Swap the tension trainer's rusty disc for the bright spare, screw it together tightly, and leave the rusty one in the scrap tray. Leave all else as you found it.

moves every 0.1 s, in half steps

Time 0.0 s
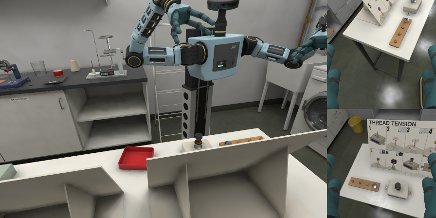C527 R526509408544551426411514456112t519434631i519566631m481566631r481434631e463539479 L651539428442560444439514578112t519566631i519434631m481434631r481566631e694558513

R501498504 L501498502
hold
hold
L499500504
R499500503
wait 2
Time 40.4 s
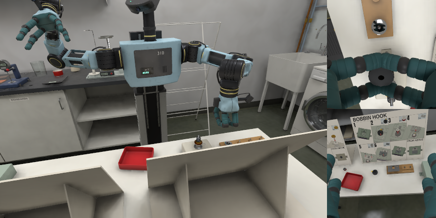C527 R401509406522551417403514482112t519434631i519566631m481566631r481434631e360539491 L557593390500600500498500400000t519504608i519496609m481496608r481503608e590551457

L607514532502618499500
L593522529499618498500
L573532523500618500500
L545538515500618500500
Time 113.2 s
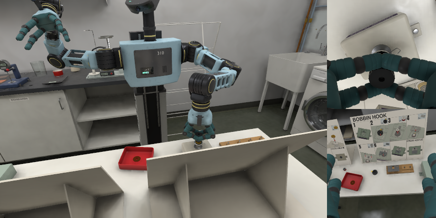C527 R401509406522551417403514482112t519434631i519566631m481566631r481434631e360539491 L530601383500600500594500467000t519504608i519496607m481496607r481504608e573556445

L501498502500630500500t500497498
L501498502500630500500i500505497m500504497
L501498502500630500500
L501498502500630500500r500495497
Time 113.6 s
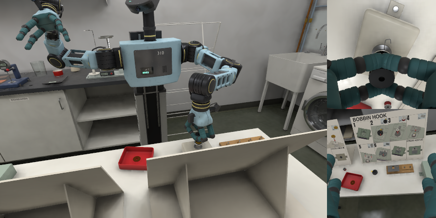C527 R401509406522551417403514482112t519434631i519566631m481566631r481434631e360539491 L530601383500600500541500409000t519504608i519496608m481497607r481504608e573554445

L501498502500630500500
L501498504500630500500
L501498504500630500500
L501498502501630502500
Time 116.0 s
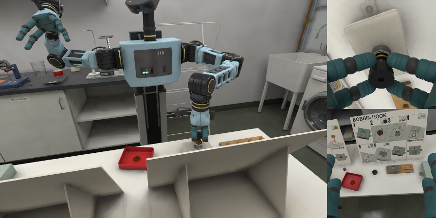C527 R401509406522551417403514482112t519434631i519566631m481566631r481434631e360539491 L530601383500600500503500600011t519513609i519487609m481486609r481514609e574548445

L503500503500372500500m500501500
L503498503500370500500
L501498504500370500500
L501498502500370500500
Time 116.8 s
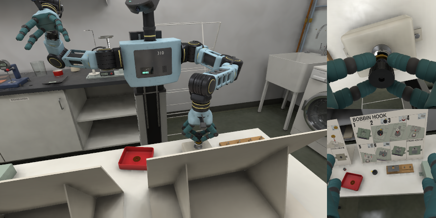C527 R401509406522551417403514482112t519434631i519566631m481566631r481434631e360539491 L530601383500600501400500499011t519513609i519486609m481487609r481514609e574551445

L501498504498370501500
L501498504498370501500
L501500504500370500500
L501500502500370500500
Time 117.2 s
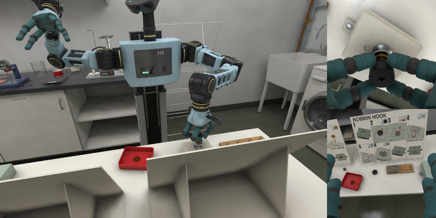C527 R401509406522551417403514482112t519434631i519566631m481566631r481434631e360539491 L530601383500600500432500427011t519513609i519486609m481487609r481514609e574552445

L501500502500372500500
L501498502500372500500
L501498502500372500500
L501500502500370500500
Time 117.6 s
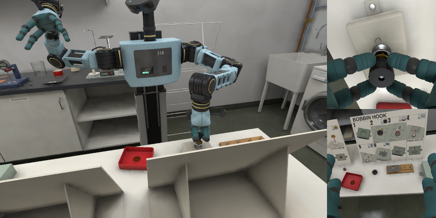C527 R401509406522551417403514482112t519434631i519566631m481566631r481434631e360539491 L530601383500600500506500400011t519513609i519486609m481487609r481514609e573553445

L501500504500370500500
L501498504500370500500
L503498501500370500500
L503500501500370500500
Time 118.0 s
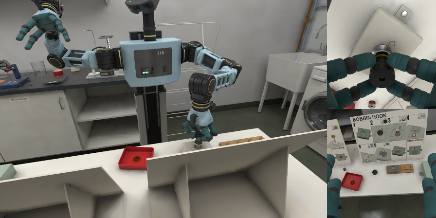C527 R401509406522551417403514482112t519434631i519566631m481566631r481434631e360539491 L530601383500600500576500436011t519513609i519486609m481487609r481514609e573555445

L501500502500372500500
L501500504500372500500e492520501
L501498504500374500500t500495500i500505500m500505500r500495500
L501500504500392500500
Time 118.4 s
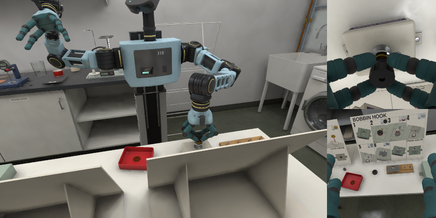C527 R401509406522551417403514482112t519434631i519566631m481566631r481434631e360539491 L530601383500600500599500510009t519512609i519487609m481487609r481513609e572558446

L503498501500416500500t500495500i500505500m500505500r500495500
L503500501500450500500t500495500i500505500m500499500r500495500
Lt500495500i500505500m500499500r500495500
Lt500499499i500501499m500502499r500499499
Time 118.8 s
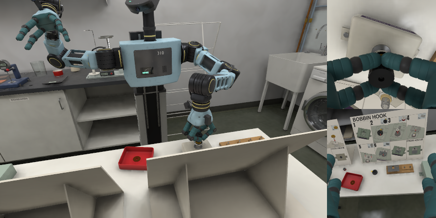C527 R401509406522551417403514482112t519434631i519566631m481566631r481434631e360539491 L530601383500600500588500547000t519506610i519493609m481490609r481507609e571559446

Lt500498497i500504497m500507497r500497497
Lt500497497i500505496m500508497r500496497
L501498502500504500500
L501498502500524500500
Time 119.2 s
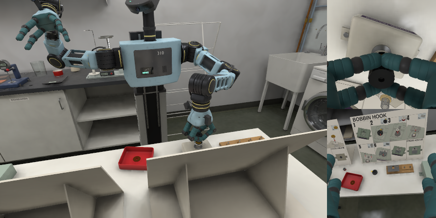C527 R401509406522551417403514482112t519434631i519566631m481566631r481434631e360539491 L530601383500600500588500547000t519506609i519494608m481494608r481506608e571559446

L501498504500550500500
L501498504500582500500
L501498502500608500500t500497499i500504498m500503498r500496498
L501498502501624502500t500497498i500504497m500504497r500495497
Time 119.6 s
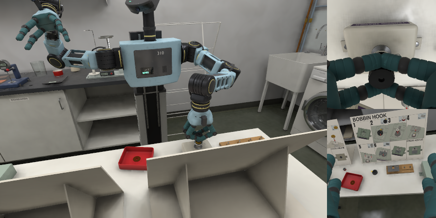C527 R401509406522551417403514482112t519434631i519566631m481566631r481434631e360539491 L530601383500600500600500504000t519504608i519495607m481496608r481505608e572558446

L501498504501628502500i500505497m500504497
L501498504500630500500t500497498m500505497r500495497
L501498502500630500500
L501496502500630500500
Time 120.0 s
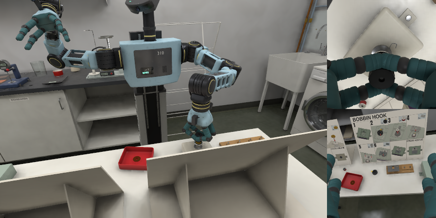C527 R401509406522551417403514482112t519434631i519566631m481566631r481434631e360539491 L530601383500600501572500431000t519503608i519496607m481496608r481504608e573555445

L501498502500628500500i500504498m500504497
L501498502498628501500
L501498502498630501500
L501498502500630500500
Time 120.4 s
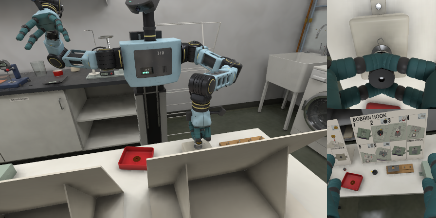C527 R401509406522551417403514482112t519434631i519566631m481566631r481434631e360539491 L530601383500600500500500400000t519503608i519496608m481497608r481504608e573554445

L501498502500630500500
L501498502500628500500
L501498504500630500500
L501498504500630500500
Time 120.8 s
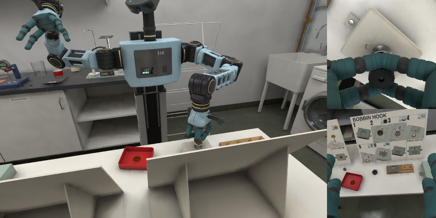C527 R401509406522551417403514482112t519434631i519566631m481566631r481434631e360539491 L530601383500600500428500431000t519503608i519496608m481496608r481504608e574552445

L501498502500630500500
L501498502500628500500
L501498504500628500500
L501498504501630502500
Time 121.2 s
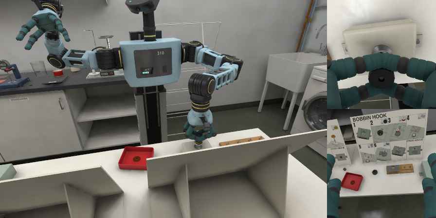C527 R401509406522551417403514482112t519434631i519566631m481566631r481434631e360539491 L530601383501600500400501504000t519503608i519496608m481496608r481504608e574550445

L501498502501630502500
L501498504500630500500
L501498504500630500500
L501498504500630500500
